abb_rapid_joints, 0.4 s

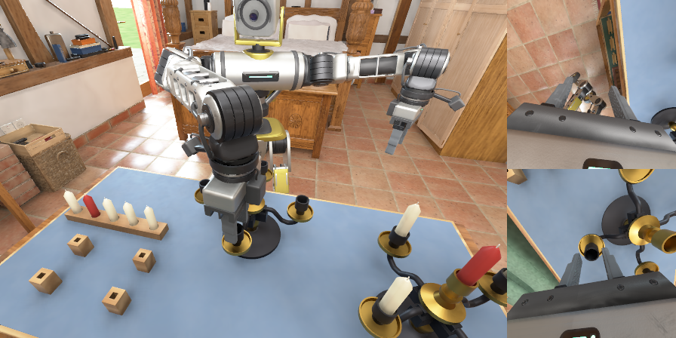R joints 105 2 -116 29 120 -92 141, 609 -112 163, 0 0 -100, -89 46 0, 38. L joints 117 75 -103 114 -78 99 -100, 371 341 166, 0 0 -100, 66 -75 0, 67. Torso joints 351. Base. Camera 889 -120 488, -80 10 -59, 12 99 1
T_ROB_R: MoveAbsJ [105.4,1.7,-116.4,29.2,119.7,-91.6,141.3], vmax, fine, tool0;
T_ROB_R: g_MoveTo 38.1;
T_ROB_L: MoveAbsJ [116.9,74.7,-102.8,113.7,-78.2,99.3,-99.8], vmax, fine, tool0;
T_ROB_L: g_MoveTo 66.9;
Set_torso [350.5];
Set_base [0.0,0.0,0.0];

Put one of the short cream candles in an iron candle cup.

T_ROB_R: MoveAbsJ [115.6,17.7,-119.4,54.8,121.6,-88.3,147.8], vmax, fine, tool0;
T_ROB_L: MoveAbsJ [117.0,74.6,-102.8,113.6,-78.1,99.5,-99.8], vmax, fine, tool0;
Set_torso [349.4];
